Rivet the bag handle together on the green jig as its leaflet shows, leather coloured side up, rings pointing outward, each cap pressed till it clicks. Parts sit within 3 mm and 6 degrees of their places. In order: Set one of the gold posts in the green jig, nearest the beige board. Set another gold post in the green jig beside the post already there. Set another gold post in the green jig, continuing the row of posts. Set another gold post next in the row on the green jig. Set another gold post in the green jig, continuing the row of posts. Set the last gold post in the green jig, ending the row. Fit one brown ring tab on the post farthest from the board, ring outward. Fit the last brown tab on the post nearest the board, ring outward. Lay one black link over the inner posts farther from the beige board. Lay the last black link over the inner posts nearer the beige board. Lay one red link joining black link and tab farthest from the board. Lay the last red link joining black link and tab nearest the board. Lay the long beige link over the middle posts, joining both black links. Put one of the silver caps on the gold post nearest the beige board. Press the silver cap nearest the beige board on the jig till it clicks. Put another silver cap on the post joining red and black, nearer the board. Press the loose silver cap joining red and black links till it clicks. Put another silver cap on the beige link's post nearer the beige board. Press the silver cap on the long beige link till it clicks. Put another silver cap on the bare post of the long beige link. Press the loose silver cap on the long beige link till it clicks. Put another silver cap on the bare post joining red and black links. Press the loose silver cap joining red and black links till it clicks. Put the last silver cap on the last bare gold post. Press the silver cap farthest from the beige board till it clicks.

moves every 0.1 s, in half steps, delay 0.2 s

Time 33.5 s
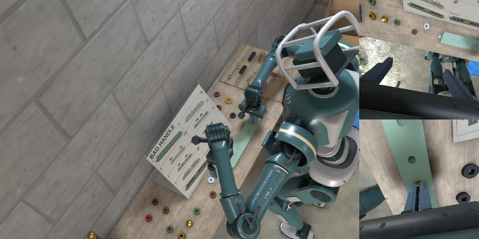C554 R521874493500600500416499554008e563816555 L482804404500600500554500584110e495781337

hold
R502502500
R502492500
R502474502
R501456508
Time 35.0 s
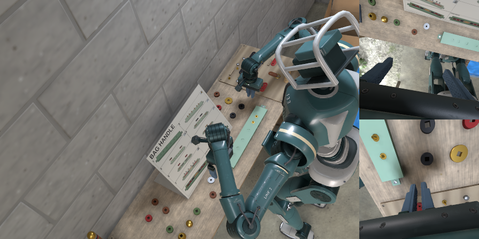C554 R521865530500600500416500554010e585804570 L482804404500600500554500584110e495781337

R501502589e535480511
R501508572
R499514550
R499520526
R501518508
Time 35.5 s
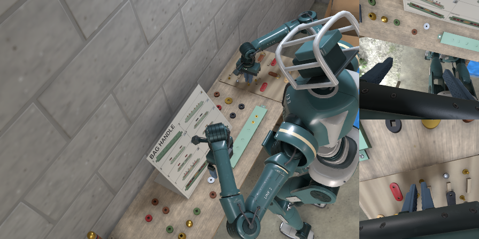C554 R522866552501600500416500554010e593801572 L482804404500600500554500584110e495781337

hold
R500502500
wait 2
R500508496
R499518494500500502500
R498526496
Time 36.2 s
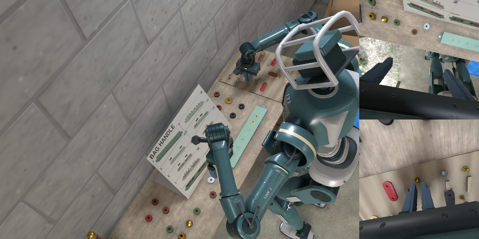C554 R522869553501600500416500554010e594801572 L482804404500600500554500584110e495781337

R500528498
R500522500
R500512500
hold
hold
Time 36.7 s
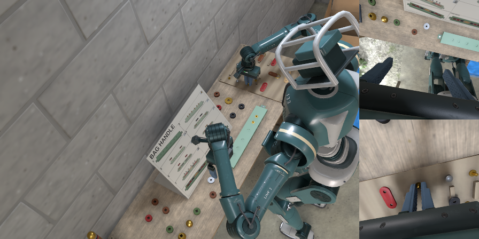C554 R522875552500600500416500554010e593804571 L482804404500600500554500584110e495781337

R500502500500500500490
hold
hold
hold
hold
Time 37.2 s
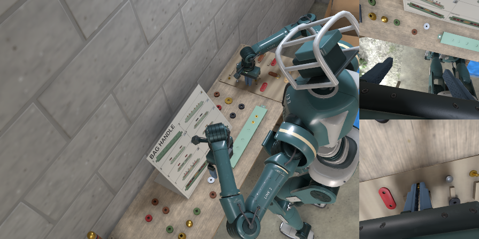C554 R522875552500600500416499554004e593804571 L482804404500600500554500584110e495781337

hold
R500492500
R502480500
R500460496
R499452488
R497462468
R494478443
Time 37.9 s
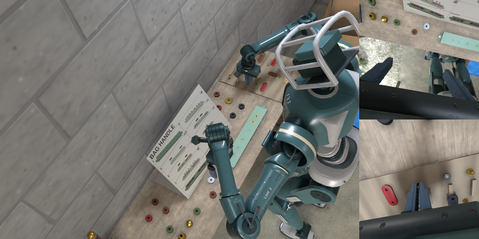C554 R522870552499600500416499554004e594802571 L482804404500600500554500584110e495781337

R492492421500500498500
R491498409
R491502403
R492502401498500500500
R490500399
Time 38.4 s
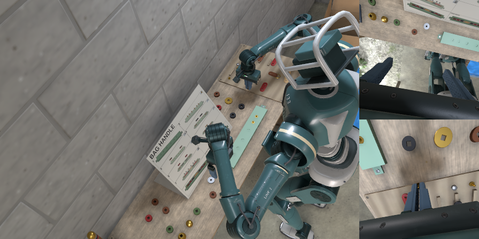C554 R520865533500600501416500554004e583804569 L482804404500600500554500584110e495781337

R490500401
R489500403e431514463
R492500401
R489500403
R491502407
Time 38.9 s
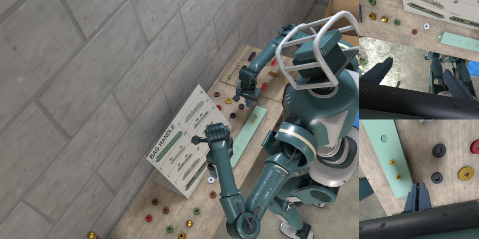C554 R517865505500600500416500554004e565809560 L482804404500600500554500584110e495781337

R491504423
R494510441
R497518468
R499522486
R498514496
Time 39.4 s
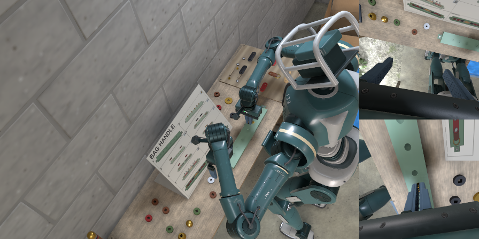C554 R515866484500600500416500554004e553814549 L482804404500600500554500584110e495781337

hold
hold
hold
R496508496
R495516491
R495518491
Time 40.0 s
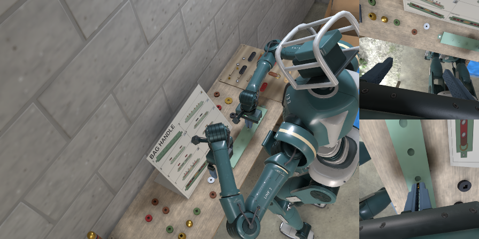C554 R514869483500600500416500554004e553815548 L482804404500600500554500584110e495781337

R497518494
R498514496
R498510500
R500508500
R500508500
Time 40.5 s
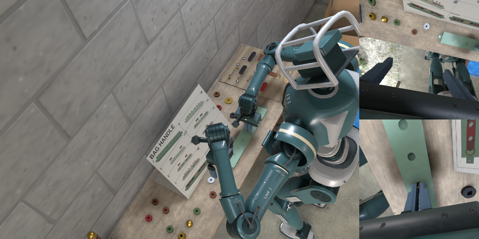C554 R513873482500600500416500554004e553817546 L482804404500600500554500584110e495781337

hold
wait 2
R500508500500500500510
R500508500500500500506
hold
hold
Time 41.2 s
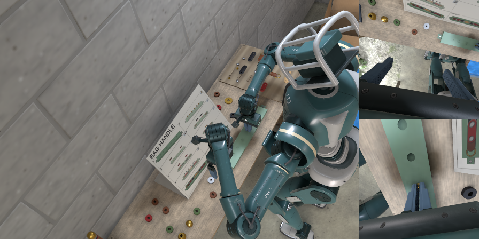C554 R513874482499600500416499554006e552817546 L482804404500600500554500584110e495781337

R504500498
R504490498
R502472504
R499454512
R499456532
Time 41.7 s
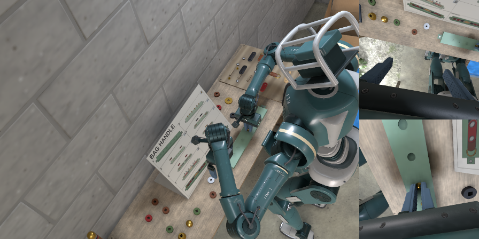C554 R513872482500600500416500554010e552816546 L482805404500600500554500584110e495781337

R498474560500498500500
R498492582500496500500
R496498598500496500500
R496498604500496500500
R496500606500496500500
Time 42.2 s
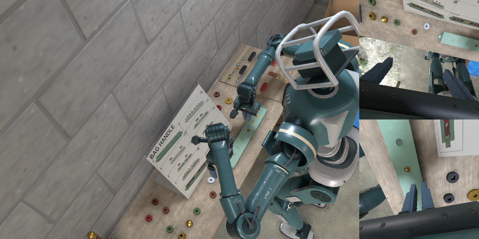C554 R513865494500600500415500553010e558811554 L482804404500600500554500584110e495781337

R495500608500496500500
R495500608500496500500
R495500608502496500500
R496500606502496500500
R495500608500496500500
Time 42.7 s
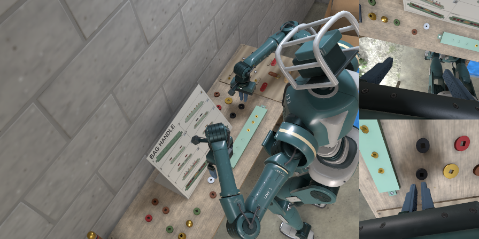C554 R512865523500600499413500550010e574805566 L482804404500600500554500584110e495781337

R496500606500494500500
R496500606
R496500606502496500500
R495500608502496500500
R495500608500496500500
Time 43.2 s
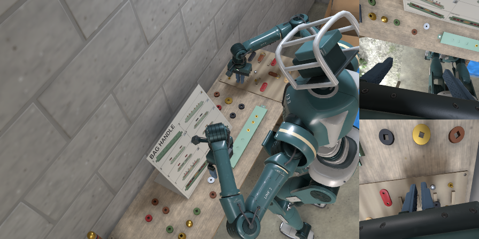C554 R511865556500600500411500546010e585801570 L482804404500600500554500584110e495781337

R496502598500496502500
R496506580
R499512556
R499520530
R499520510
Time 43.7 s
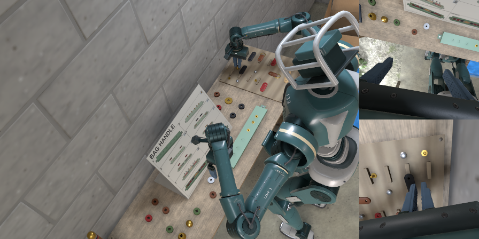C554 R511866581500600499410500543010e584800570 L482804404500600500554500584110e495781337

R500512502
hold
hold
hold
R500508500
